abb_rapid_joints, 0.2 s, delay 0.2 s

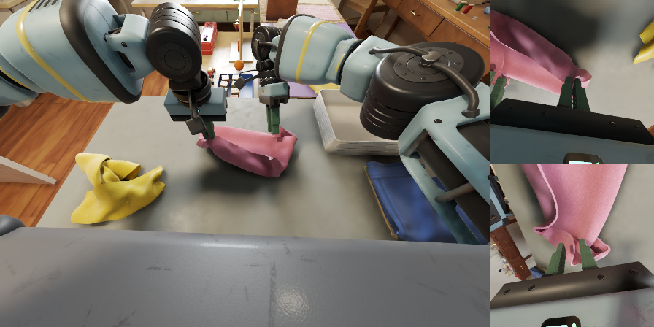R joints 124 -2 -110 41 -57 110 -62, 542 -68 61, -56 -13 -82, 80 19 -57, 26. L joints 126 32 -89 111 91 -90 80, 475 105 108, 8 -2 -100, -2 100 -2, 4. Torso joints 343. Base. Camera 202 3 428, 51 2 -86, 4 -100 0
T_ROB_R: MoveAbsJ [124.1,-1.5,-109.8,40.7,-56.9,110.4,-61.8], vmax, fine, tool0;
T_ROB_R: g_MoveTo 26.0;
T_ROB_L: MoveAbsJ [126.5,32.3,-88.8,111.2,91.0,-90.4,80.2], vmax, fine, tool0;
T_ROB_L: g_MoveTo 4.0;
Set_torso [343.4];
Set_base [0.0,0.0,0.0];

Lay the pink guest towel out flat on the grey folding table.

T_ROB_R: MoveAbsJ [123.8,0.7,-109.7,45.5,-56.9,108.2,-59.7], vmax, fine, tool0;
T_ROB_L: MoveAbsJ [126.5,32.3,-88.7,111.2,91.0,-90.4,80.4], vmax, fine, tool0;
T_ROB_L: g_MoveTo 0.0;
Set_base [0.2,0.2,0.0];
